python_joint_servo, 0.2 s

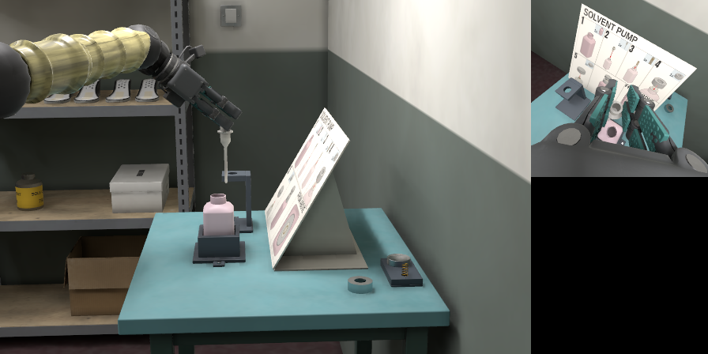R joints 109 61 80 125 57 65 66, 764 -225 295, 76 9 -64, 12 -99 0, 20. Torso joints 596. Base. Camera 453 -1814 553, 23 94 -24, 97 -24 -1
arm.servo_j([1.907, 1.062, 1.399, 2.179, 0.995, 1.137, 1.160])
arm.gripper.move(0.020)
torso.move(0.596)
base.move(0.000, 0.000, 0.000)

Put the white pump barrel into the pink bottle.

arm.servo_j([1.908, 1.103, 1.392, 2.210, 0.988, 1.130, 1.152])
arm.gripper.move(0.014)
